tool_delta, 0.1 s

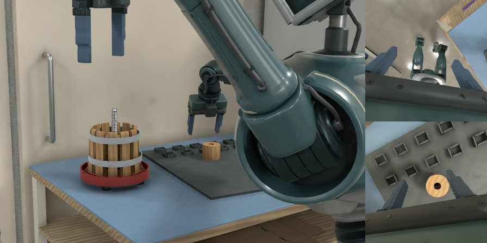R 75 410 1715, -8 92 37, 97 -2 26, 78. L -133 93 934, 0 100 0, 33 0 94, 110. Base. Camera 508, 0 22 98, 100 -2 0

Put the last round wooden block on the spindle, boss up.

R500500500500500500500 L500500500 B520526474
